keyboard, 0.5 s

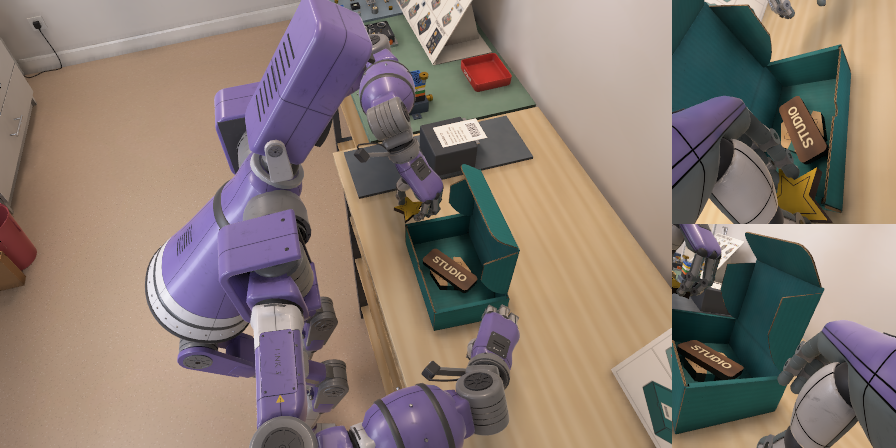R 172 928 481, -2 89 45, 53 -37 76, 52, tips 15 13 125, 21 80 125, 4 80 125, -12 81 122. L 81 915 774, -8 99 10, -72 -13 68, 33, tips 15 -10 124, 23 -57 126, 3 -58 127, -13 -50 122. Base. Camera 1898, -8 77 63, 100 10 0

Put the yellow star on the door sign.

R> x1 L> d57 f21 s85 k4 q6 l4 x15
